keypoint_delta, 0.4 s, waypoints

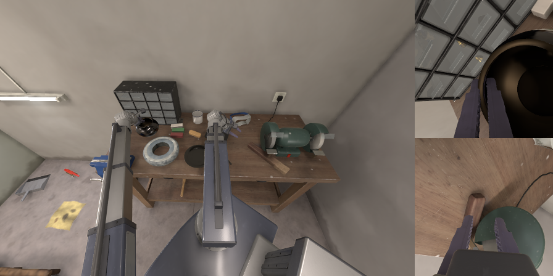R 190 635 619, 65 73 21, 47 -61 64, 30. L -441 623 733, -6 68 73, 65 58 -49, 8. Camera 1668, 0 74 67, 100 0 0

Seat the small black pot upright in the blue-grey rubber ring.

R486521512426522410456559404 L590500392499497502509506495
